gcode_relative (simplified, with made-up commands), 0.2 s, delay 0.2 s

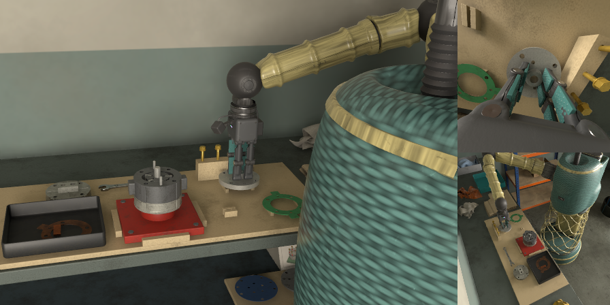R 640 -261 64, 1 0 -100, 89 -46 0, 28. Base. Camera -247 658 642, 66 -65 -38, -69 -72 3

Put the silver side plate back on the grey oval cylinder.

G91 G1 X-2.4 Y14.6 Z44.6 A0.0 B0.0 C0.0 S0.2
